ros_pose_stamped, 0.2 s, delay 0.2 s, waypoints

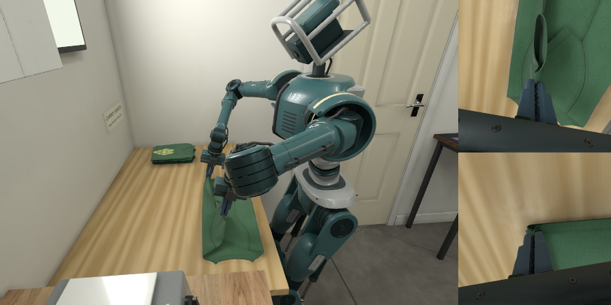R 405 -229 836, 26 -1 -97, -97 0 -26, 3. L 349 127 904, 26 0 -96, -96 -1 -26, 3. Base. Camera 374 803 1458, -6 -90 -44, -100 8 -2
right_pose: {position: {x: 0.4046, y: -0.2287, z: 0.8364}, orientation: {x: -0.701, y: 0.701, z: -0.095, w: 0.090}}
right_gripper: {position: 0.0031}
left_pose: {position: {x: 0.3492, y: 0.1274, z: 0.9035}, orientation: {x: -0.705, y: 0.696, z: -0.095, w: 0.092}}
left_gripper: {position: 0.0033}
base: {forward: 0.0000, left: 0.0000, turn_left: 0.000}

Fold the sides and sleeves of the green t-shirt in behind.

right_pose: {position: {x: 0.3985, y: -0.2296, z: 0.8334}, orientation: {x: -0.698, y: 0.699, z: -0.111, w: 0.109}}
right_gripper: {position: 0.0000}
left_pose: {position: {x: 0.3176, y: 0.1275, z: 0.8792}, orientation: {x: -0.707, y: 0.698, z: -0.082, w: 0.080}}
left_gripper: {position: 0.0035}
base: {forward: -0.0004, left: 0.0000, turn_left: 0.000}
